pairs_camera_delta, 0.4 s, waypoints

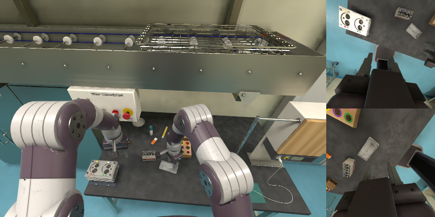R 56 310 828, 1 76 65, 54 54 -65, 40. L -201 217 686, 1 75 66, 100 -6 6, 46. Base. Camera 959, 0 -75 -66

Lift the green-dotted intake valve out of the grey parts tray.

R: position x=-13 y=-3 z=+54 rotation rx=+0.4 ry=+24.2 rz=+20.9 | L: position x=-1 y=+0 z=+1 rotation rx=-0.1 ry=-0.1 rz=+0.2 | base forward=+0 left=+0 turn_left=+0.0
